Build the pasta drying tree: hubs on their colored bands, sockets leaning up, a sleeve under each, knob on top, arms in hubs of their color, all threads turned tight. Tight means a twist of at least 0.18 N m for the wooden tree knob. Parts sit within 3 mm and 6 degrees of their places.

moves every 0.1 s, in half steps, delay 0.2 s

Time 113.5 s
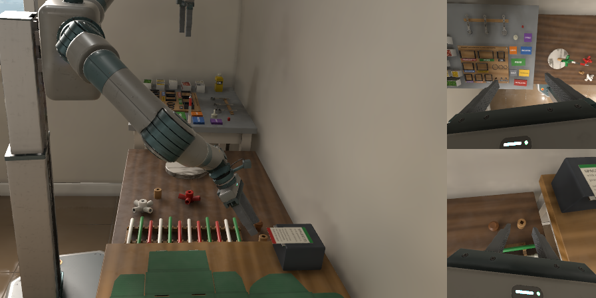C522 R539683537557582491484500401060e473584475 L460563757500600500529500404128e376512763

R500498500
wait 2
R498498500
R502504500500502500486
R510514497
R520528496
R528542495
R531546492
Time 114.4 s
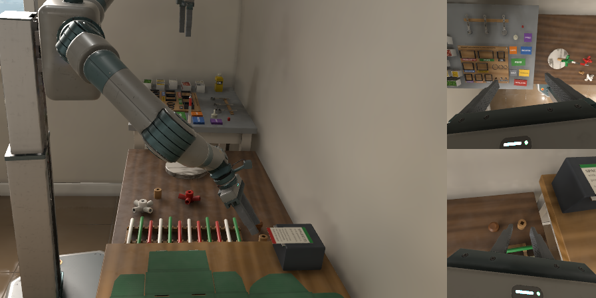C522 R541684537556582490483500401046e473586477 L460563757500600500529500404128e376512763

R529544492e515518526
R524536495
R518524496
R510514497
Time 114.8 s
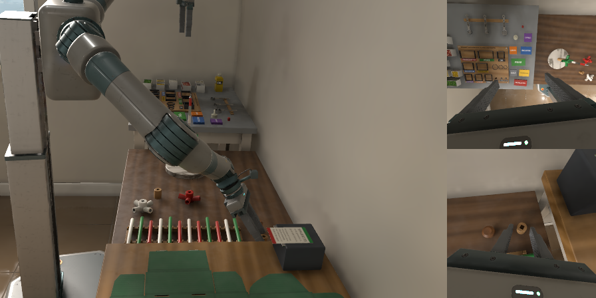C522 R546693536556582490483500401046e476589481 L460564757500600500529500404128e376512763

hold
R500500498500500498460
R498500498500500498460
R498500500500500500462
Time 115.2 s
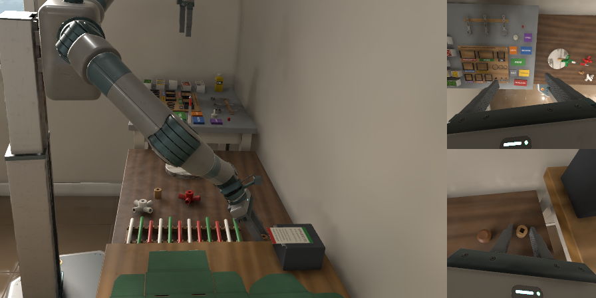C522 R548695536556582491483500401046e476590482 L460564757500600500529500404128e376512763

hold
hold
hold
R498488498
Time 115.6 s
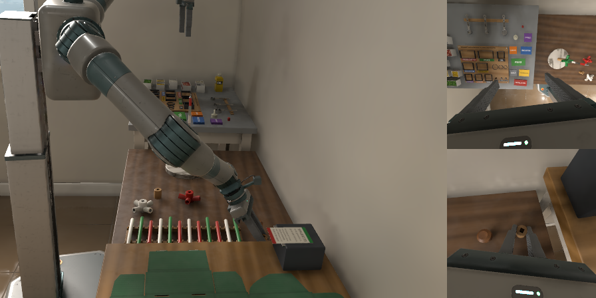C522 R548695536557582490483500401027e476590482 L460563757500600500529500404128e376512763

R498470498
R497442504
R490420515
R480408537500496500500
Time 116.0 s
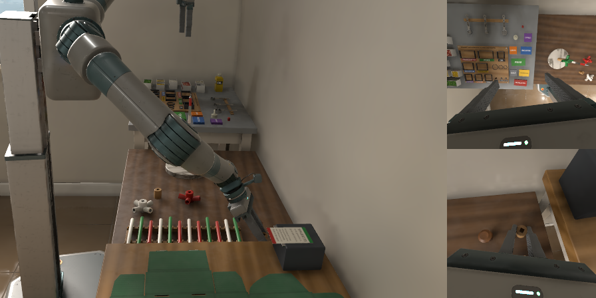C522 R548691536557582491483500401027e476588480 L460564757500600500529500404128e376512763

R469412560500490500500e514468498
R456420588500476500500e517472504
R447420609500458500500e517474506
R440418622500442500500e515472504
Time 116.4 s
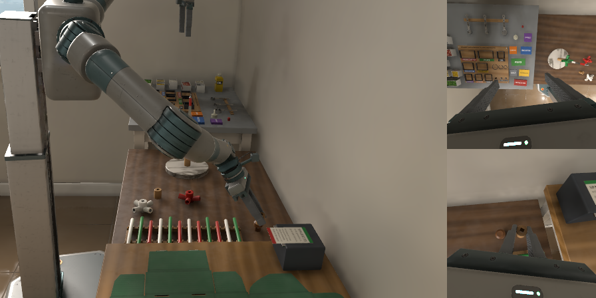C522 R543675546557582494490500401027e477582479 L460563756500600500529500404128e376512763

R435416629500432500500e517466504
R433416629500428500500e519464508
R431416631500426500500e524464511
R431416631500424500500e531460520
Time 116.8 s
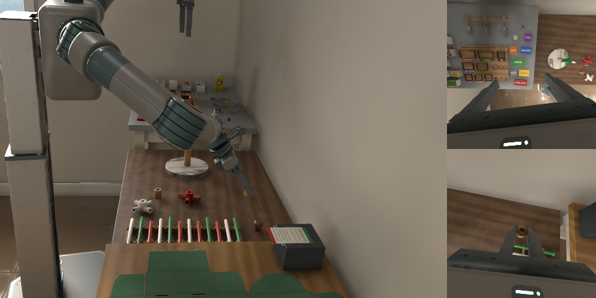C522 R532660569555582516529499404027e480576479 L460563757500600500529500404128e376512763

R429416631502424502500e538452530
R427416632502424502500e545446541
R425416628500426502500
R425414626500426500500
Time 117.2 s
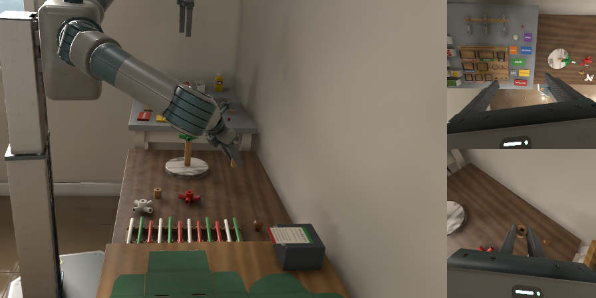C522 R520645593541582540570500429027e486568484 L460564757500600500529500404128e376512763

R425414626500426500500
R424416624502424502500
R424416622502424502500e554422596
R424414620502424500500
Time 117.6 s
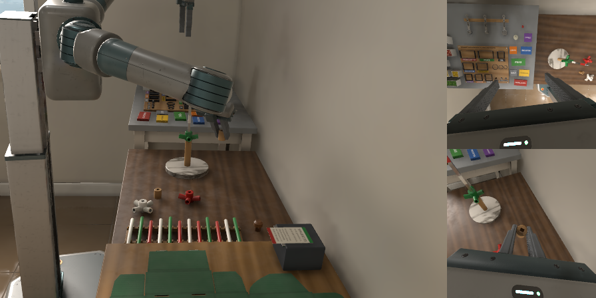C522 R506630617518582554595499469027e496557497 L460564757500600500529500404128e376512763

R424414620500426500500
R424416618500428500500
R423420616500432502500
R427434610502442502500
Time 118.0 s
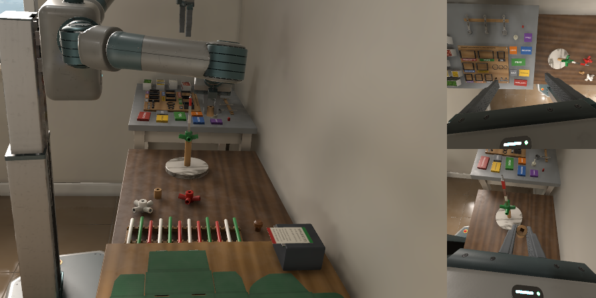C522 R493614639492582556599500515027e505544518 L460564757500600500529500404128e376512763

R430454605502456500500e519492625
R439474596502472500500e510494620
R446490587502484500500e505494606
R457500574e501500589
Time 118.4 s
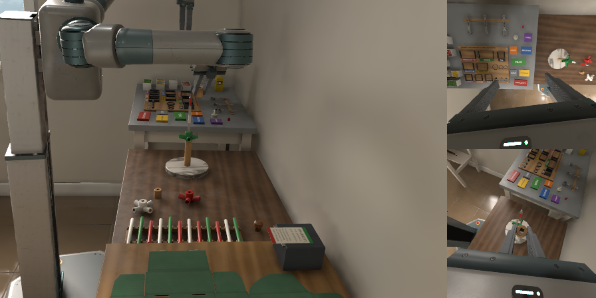C522 R480605660474582551590500545027e509540541 L460564757500600500529500404128e376512763

R467504556e500506564
R478506535
hold
R496500502
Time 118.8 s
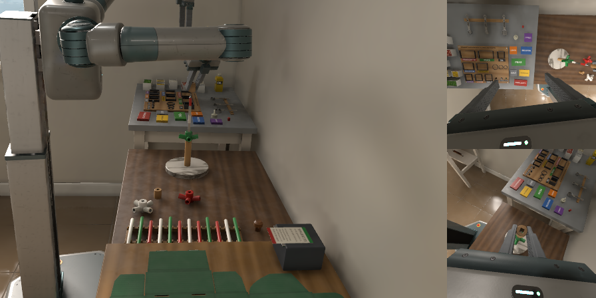C522 R474606672473582550588500547027e509540554 L460564757500600500529500404128e376512763

hold
hold
hold
hold
hold
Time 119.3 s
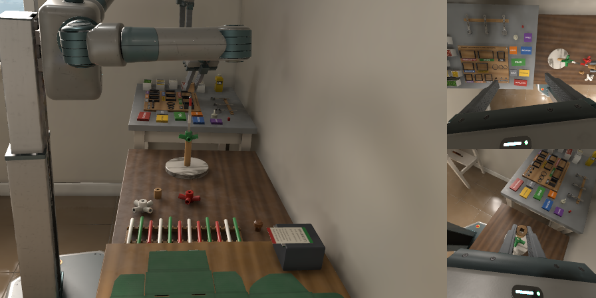C522 R474606672473582551588500547027e509540555 L460564757500600500529500404128e376512763

R497498494
hold
hold
hold
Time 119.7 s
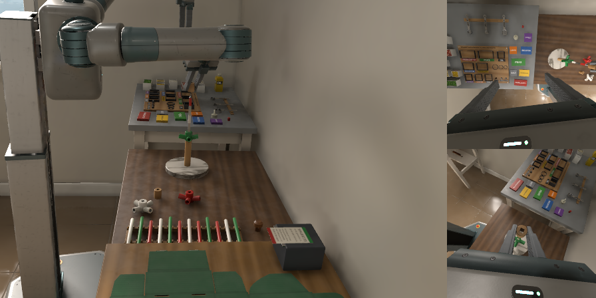C522 R473606672473582551588500547027e509540555 L460564757500600500529500404128e376512763

hold
R498506498
R498514498
R498520496
R498522496500502500500
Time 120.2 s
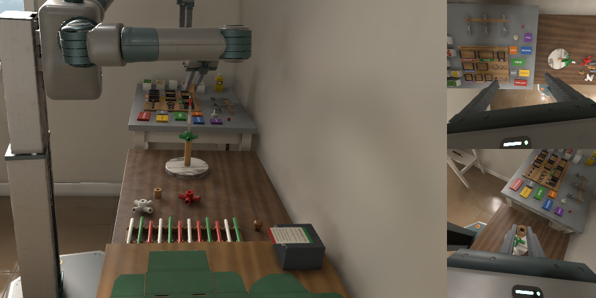C522 R473607672473582551588500547027e509541555 L460564757500600500529500404128e376512763

R498524496
R498526498500502500500
R498528498
R498534498500502500500
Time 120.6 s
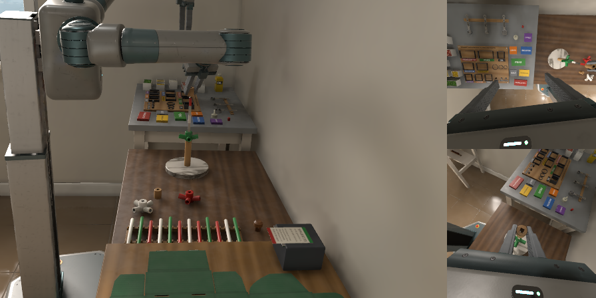C522 R473612672473582551589500546027e509544555 L460564757500600500529500404128e376512763

R498552496e501530506
R498570496500502500500e499538510
R498586496
R498594496
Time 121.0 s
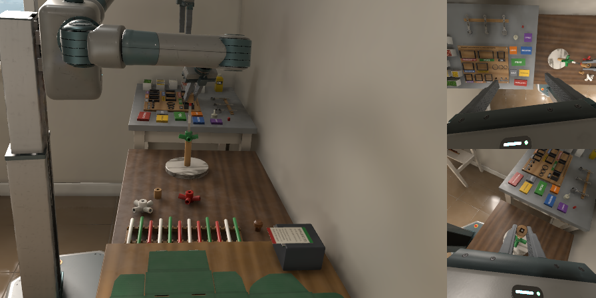C522 R473621672474582551589500546026e509549556 L460564757500600500529500404128e376512763

R498596496
R498596496
R498586496e493554509
R498572496
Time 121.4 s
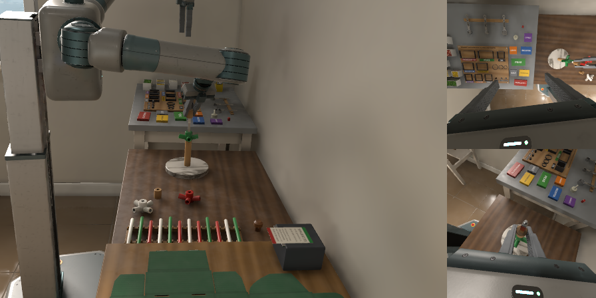C522 R473639672474582551589500545026e509561557 L460564757500600500529500404128e376512763

R498550496
R498532496500500498520
R498514496
hold
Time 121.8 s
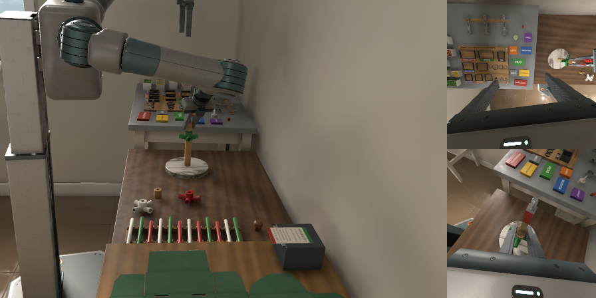C522 R473649672474582552589500545027e507567558 L460564757500600500529500404128e376512763

hold
hold
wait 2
R505482489
R509468477
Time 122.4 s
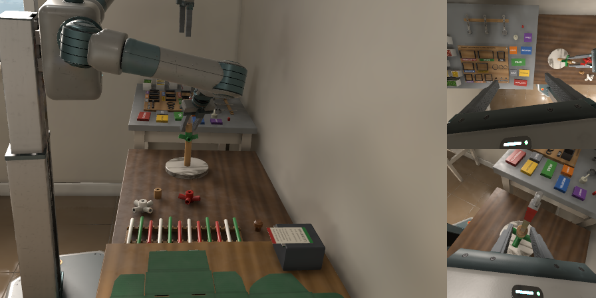C522 R473650672474582551589500545046e507568558 L460564757500600500529500404128e376512763

R519458455
R523462439500496500500
R527482420498480500500
R523506409498464500500
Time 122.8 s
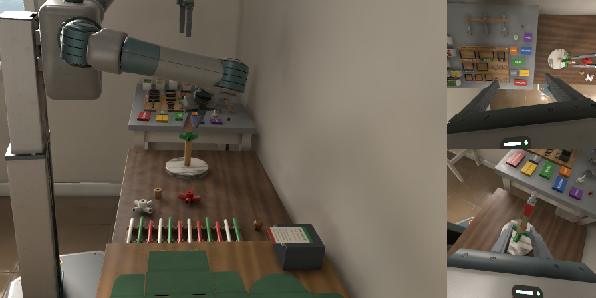C522 R477644665474582551589499546046e508564551 L460564757500600500529500404128e376512763

R514524400498444500500e489554439
R501534393498428500514
R485538389500418500500
R470540387500412498500
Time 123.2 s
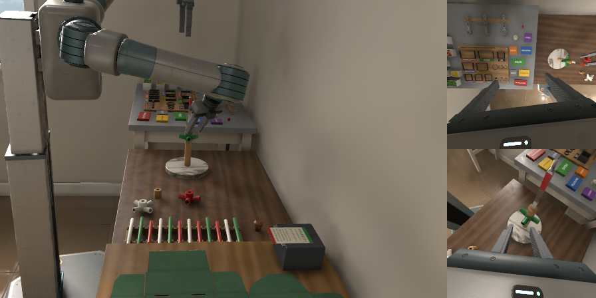C522 R480648648460583540571500571058e507570539 L460564757500600500529500404128e376512763

R454542387500410498500e495524507
R444542390500408496500e498516520
R441544392500408496500e499514526
R439544393500408496500e500514530
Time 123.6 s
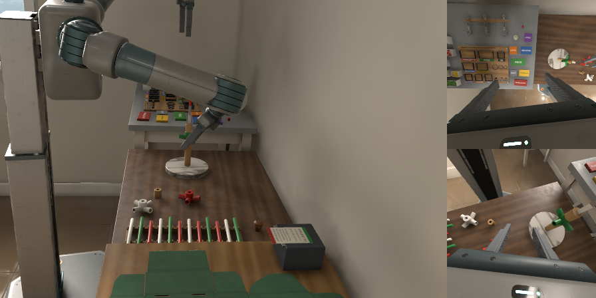C522 R473655628446583513522499597060e506575537 L460564757500600500529500404128e376512763

R441542394500408498500e500510532
R443542394500408498500
R445546398500410498500
R448550402500414498500
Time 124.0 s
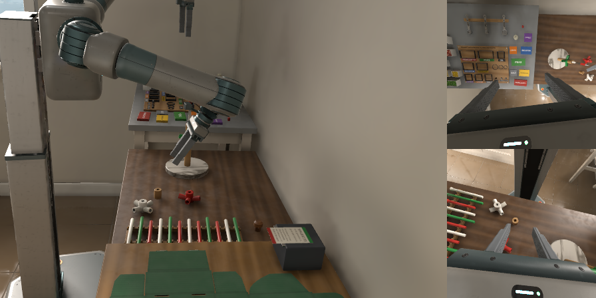C522 R462663609449584481465499594060e506577542 L460564757500600500529500404128e376512763

R456560417500430498500
R464572434500452498500e489538522
R474570455500474498500
R485556476
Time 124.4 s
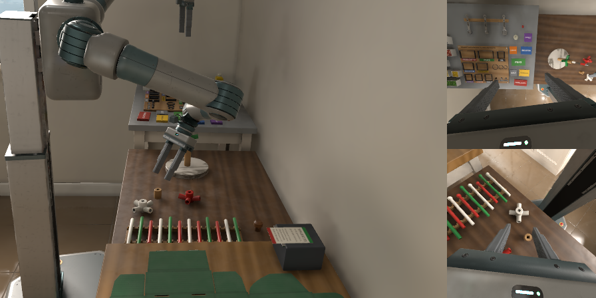C522 R453675593464585461427500568060e504583546 L460564757500600500529500404128e376512763

R493534489
hold
hold
hold
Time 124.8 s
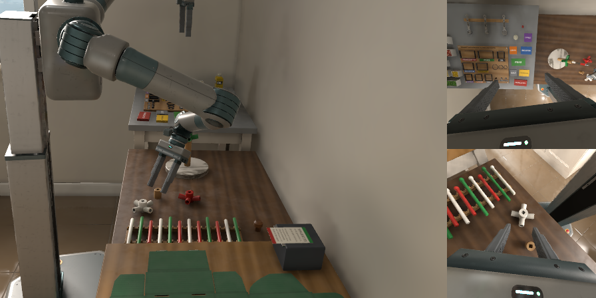C522 R451682590466585459424500564060e503587547 L460564757500600500529500404128e376512763

R493510493500500500478
R488522485
R483538478
R481548474
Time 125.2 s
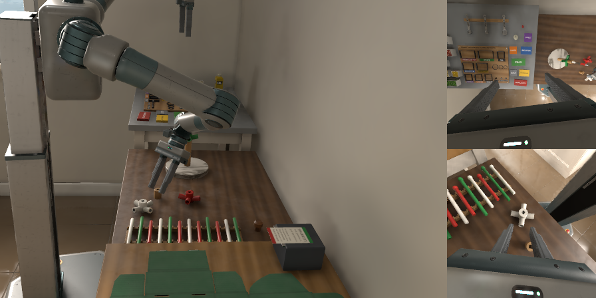C522 R450684589466585459424500565038e502589547 L460564757500600500529500404128e376512763

R479550472
R481544474502500500500
R486532482
R488522487
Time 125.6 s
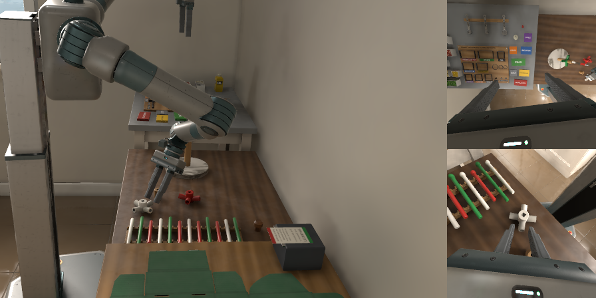C522 R447693585466585459424500565038e499594544 L460564757500600500529500404128e376512763

hold
R496504497500500500462
hold
hold
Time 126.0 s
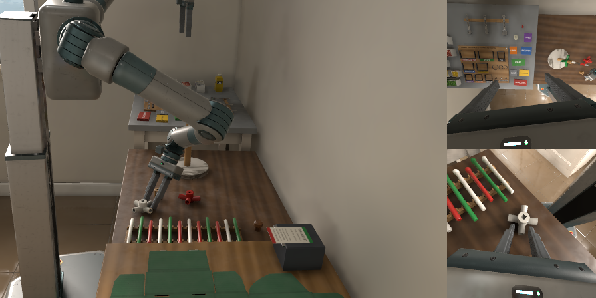C522 R446696583466585460424500565027e499596543 L460564757500600500529500404128e376512763

R500500498
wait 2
R500496498
R500482498
R500462500
R500434504
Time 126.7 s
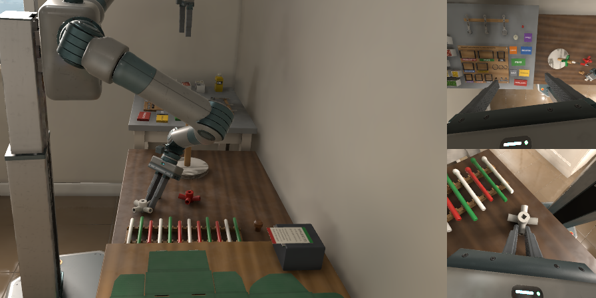C522 R446696583466585460424500565018e499596543 L460564757500600500529500404128e376512763

R505412511500502500500e522446501
R512396531500514500500e525436505
R518390552500528502500e525432503
R523386574498548502500
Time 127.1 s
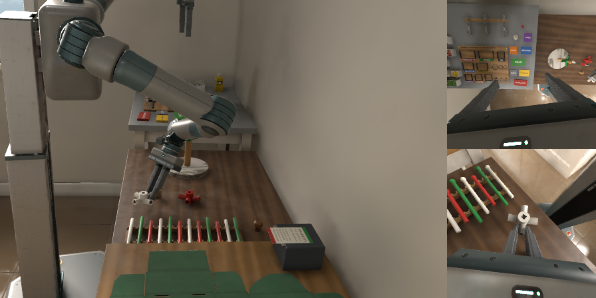C522 R446683585466585460424500565018e502587543 L460563757500600500529500404128e376512763

R526382585500566502500
R527382591500578500500
R529382593500582500500
R530382595500582502500e511440471
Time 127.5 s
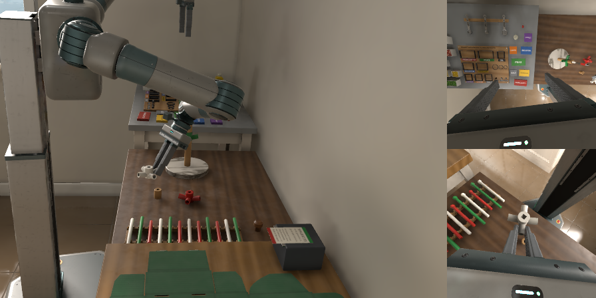C522 R451662599455585473449500586018e506576539 L460564757500600500529500404128e376512763

R534382597500582502500
R536380596500582502500
R536382596500582500500
R538382594502582500500e505434489
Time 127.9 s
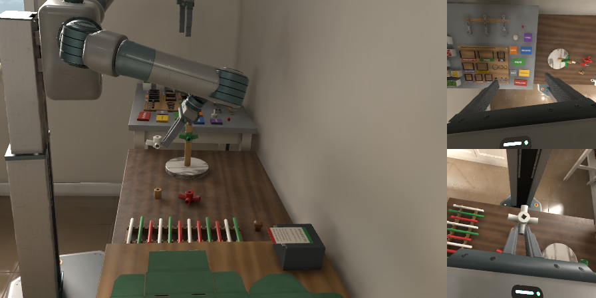C522 R457641617447585499499500600018e508564535 L460564757500600500529500404128e376512763

R538382594502582500500e505422493
R542388594502580502500
R542398596502576502500
R542422596500562502500
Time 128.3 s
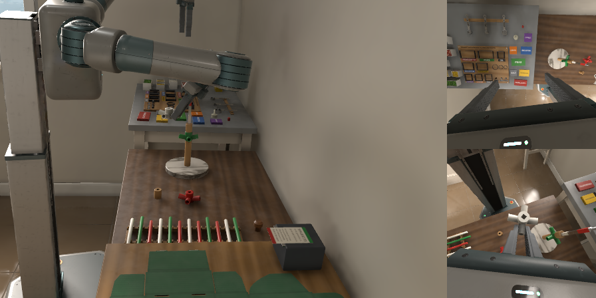C522 R465619635455585526549500587018e508550534 L460564757500600500529500404128e376512763

R542446596500544500500
R541472590500526500500e502476570
R536490580502514500500
R528502563
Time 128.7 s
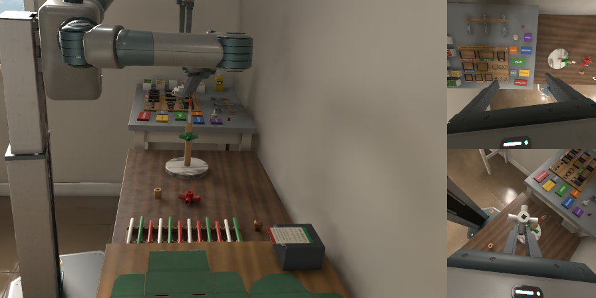C522 R473606653466585540577501564018e509542543 L460564757500600500529500404128e376512763

R519504544
R511504523
hold
hold
